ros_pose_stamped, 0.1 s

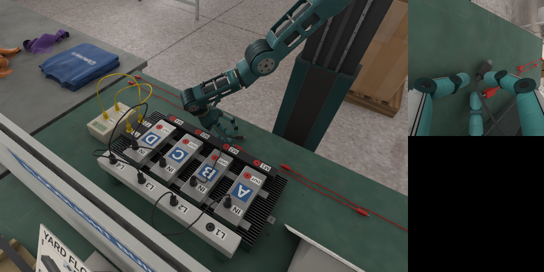R 275 -195 23, -28 71 -64, 52 68 53, 26, tips 0 -20 151, 19 11 152, -19 11 153. Base. Camera 911 99 769, -56 -37 -74, -57 82 3
pose: {position: {x: 0.2747, y: -0.1948, z: 0.0230}, orientation: {x: -0.198, y: -0.884, z: -0.351, w: 0.236}}
gripper: {position: 0.0259}
thumb: {thumb_x: 0.0000, thumb_y: -0.0198, thumb_z: 0.1514}
index: {index_x: 0.0190, index_y: 0.0110, index_z: 0.1525}
middle: {middle_x: -0.0190, middle_y: 0.0110, middle_z: 0.1529}
base: {forward: 0.0000, left: 0.0000, turn_left: 0.000}

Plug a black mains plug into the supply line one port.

pose: {position: {x: 0.2699, y: -0.1832, z: 0.0214}, orientation: {x: -0.195, y: -0.877, z: -0.366, w: 0.244}}
gripper: {position: 0.0276}
thumb: {thumb_x: 0.0000, thumb_y: -0.0217, thumb_z: 0.1523}
index: {index_x: 0.0193, index_y: 0.0112, index_z: 0.1526}
middle: {middle_x: -0.0195, middle_y: 0.0109, middle_z: 0.1521}
